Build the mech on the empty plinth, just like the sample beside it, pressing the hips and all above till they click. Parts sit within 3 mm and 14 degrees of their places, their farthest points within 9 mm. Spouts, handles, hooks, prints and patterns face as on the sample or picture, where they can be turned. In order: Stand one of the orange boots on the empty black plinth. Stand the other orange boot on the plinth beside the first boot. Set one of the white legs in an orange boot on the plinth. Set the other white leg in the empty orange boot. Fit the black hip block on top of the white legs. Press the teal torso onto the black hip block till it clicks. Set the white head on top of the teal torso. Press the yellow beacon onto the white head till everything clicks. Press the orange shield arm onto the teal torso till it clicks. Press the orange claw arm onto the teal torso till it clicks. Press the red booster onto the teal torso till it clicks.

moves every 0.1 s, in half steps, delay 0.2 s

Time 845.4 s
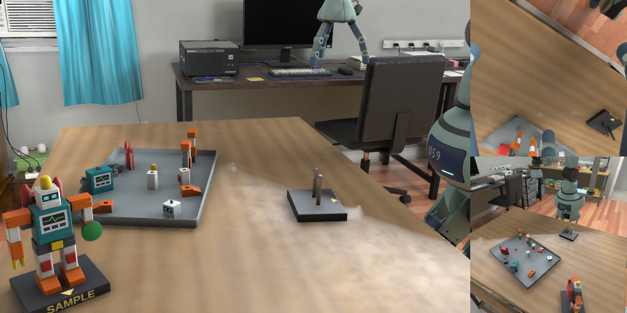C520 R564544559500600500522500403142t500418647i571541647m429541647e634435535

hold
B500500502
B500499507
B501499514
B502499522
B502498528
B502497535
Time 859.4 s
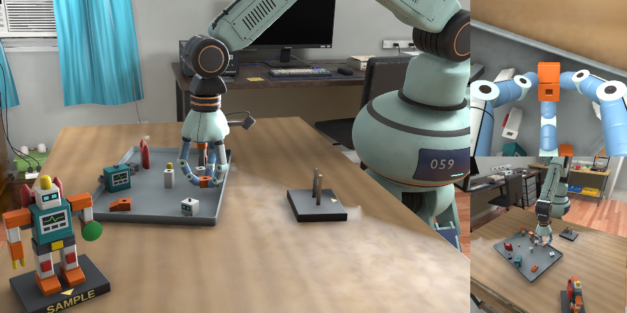C520 R487591475499600502473501404023t500481647i517510646m484510646e557480499

R594438483499508497500
R609456480501510498500
R615470478502512496500
R616480479502512496500
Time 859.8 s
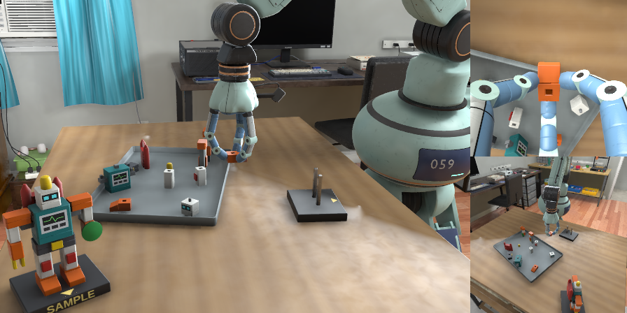C520 R506577472499600501467501406023t500481647i517510646m484510646e571464499

R616486479502510496500
R611496481499508497500
R598506483499508497500
R566516488
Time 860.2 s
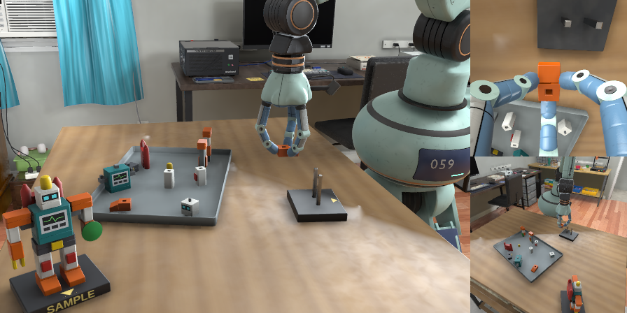C520 R531574467500600502460502408023t500481647i517510646m484510646e587453498

R533520493
R513514498
R504506500
hold
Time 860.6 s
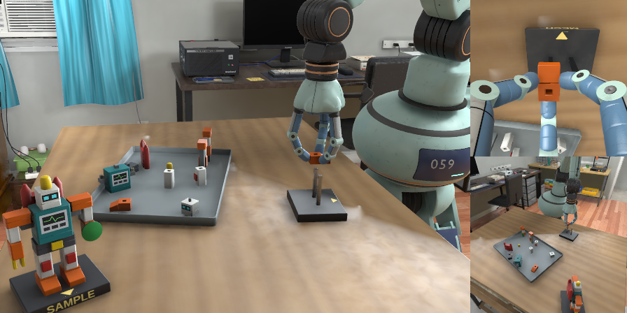C520 R541578465501600502458502409023t500481647i517510646m484510646e590452497

hold
hold
R499504497503502499500
R501510498
R501512498503502499500
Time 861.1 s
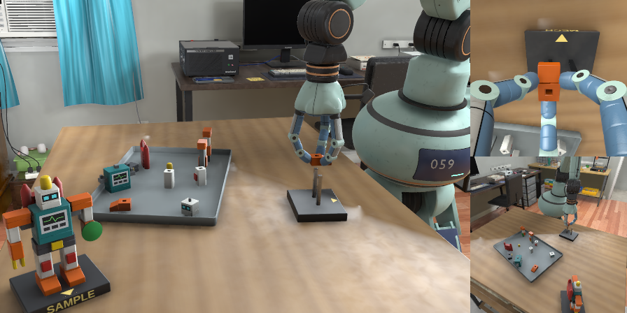C520 R541578465502600502458503409023t500481647i517510646m484510646e590452496

R501512498
R501512498
R500510500
hold
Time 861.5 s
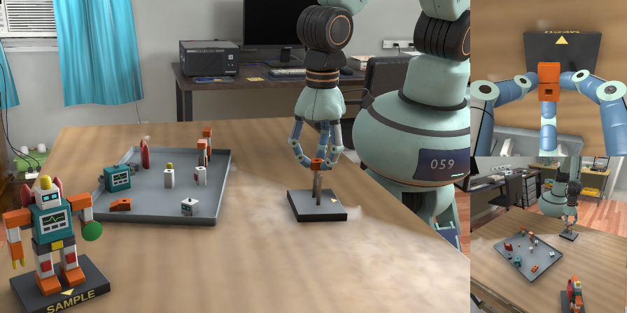C520 R541581465502600504457504410023t500481647i517510646m484509646e589454495

R500498500
hold
hold
hold
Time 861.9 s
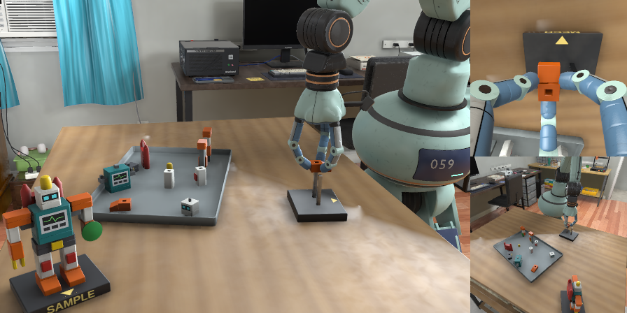C520 R541581465502600504457504410023t500481647i517510646m483509646e589454495

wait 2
R500496500t500509496i490492495m510495496
R500494500
R500492500
R500494500
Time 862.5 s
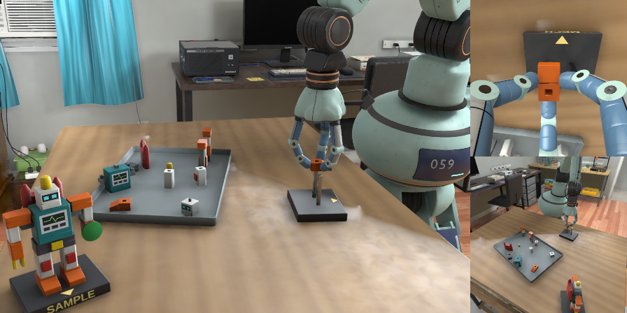C520 R541580465502600504457504410023t500481647i517510646m484510646e589454495

R500496500
hold
hold
hold
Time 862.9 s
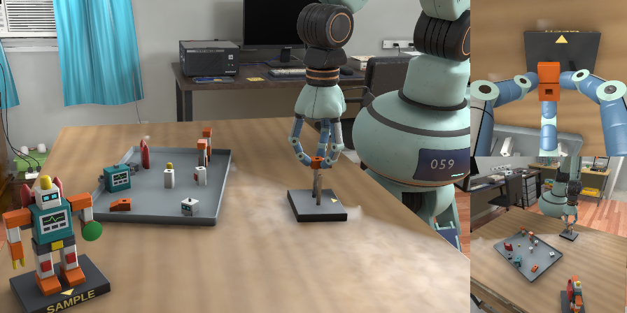C520 R541579465502600504457504410023t500481647i517510646m484510646e590453495

hold
R500502500499504502500
R499506502
R499510502
R500512500
R500508500
hold
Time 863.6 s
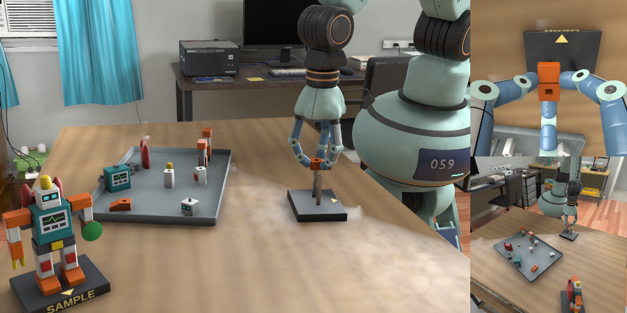C520 R541581465501600503455503411023t500481647i517510646m484510646e589454495

R500500500
hold
Ri489493494m509494495
R500506500
R500518500
R500532500
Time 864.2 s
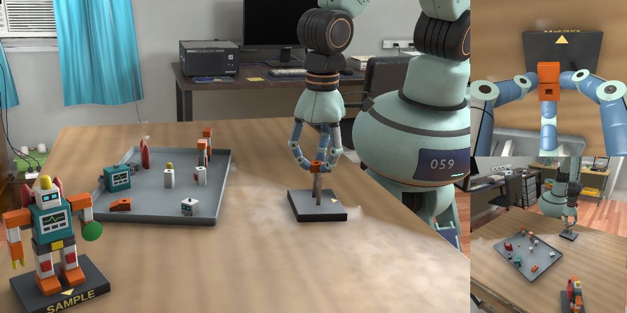C520 R541581465501600503455503411023t500481647i517510646m484510646e589454494

R500542500
R500542500
R500540500
R500532500
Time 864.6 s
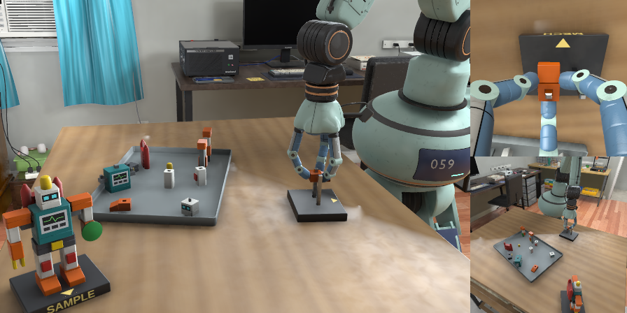C520 R541589465502600503455504411023t500481647i517510646m484510646e585458491

R500524500
R500514500
hold
R500502500
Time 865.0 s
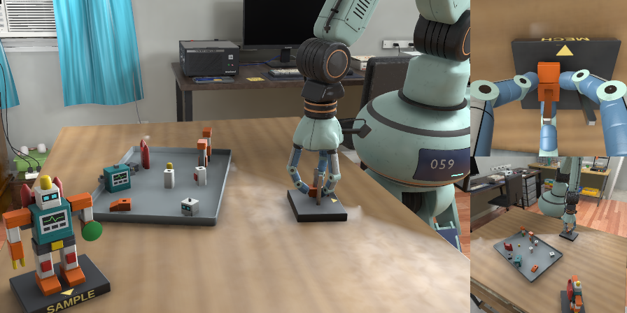C520 R541595465501600503455503411023t500481647i517510646m484509646e583462489

hold
hold
Rt500505498i494497497m505497498
Rt500501500i500500501m501500500
Rt500498500i502501500m498501500
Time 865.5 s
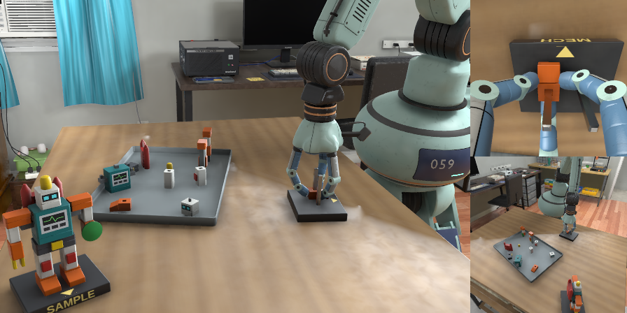C520 R541596465501600503455503411023t500481647i517510646m484510646e582462489

Rt500496500i504502500m496502500
Rt500493499i505503499m494503499
Ri505503500m495503500
Rt500497500i503501500
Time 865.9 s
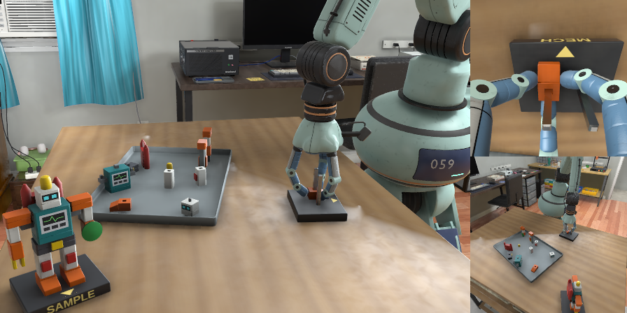C520 R541596465501600503455503411031t500476647i521512646m480511646e582462489

Ri501500500
R500490500
R500474500
R500450500
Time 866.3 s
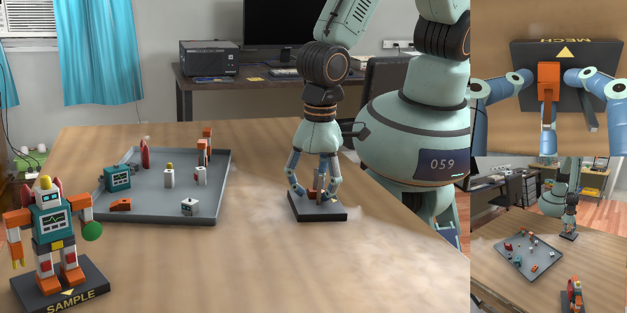C520 R541595465501600503455503411037t500473647i523513646m477513646e583461489

R500422500
R495406502500504500500
R482400499501512503500
R462416495500522504500
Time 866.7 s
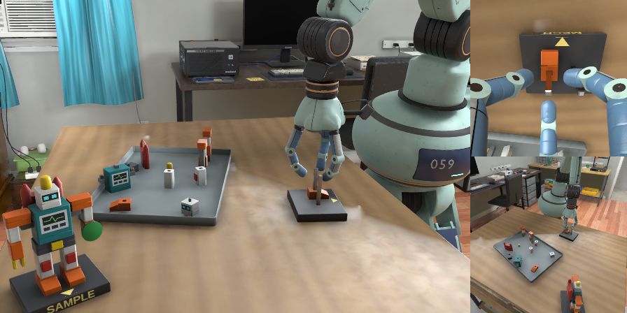C520 R540579465501600503454503411037t500473647i523513646m477513646e589453496

R434444491498534508500
R415476492497544510500
R411498492496548511500
R415510492495550513500
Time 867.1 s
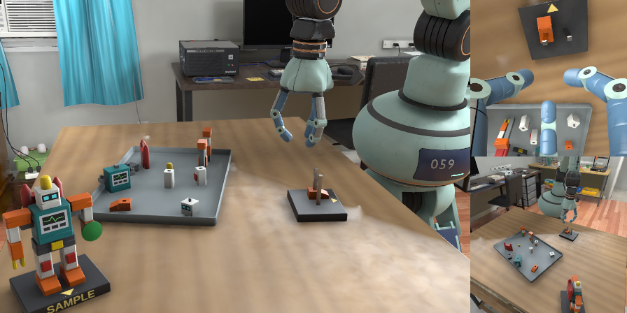C520 R528566464496600502434499425037t500473647i523513646m477513646e589451499

R418516491493554512500
R421522493492554511500
R421524493491554513500
R424524493490556515500
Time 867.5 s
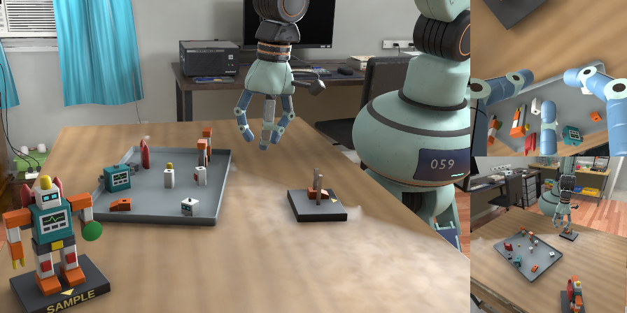C520 R510569462489599500411490456037t500473647i523513646m477513646e580458497

R427524492488556514500
R426524494486556513500
R426524494484554512500
R424524493484554512500
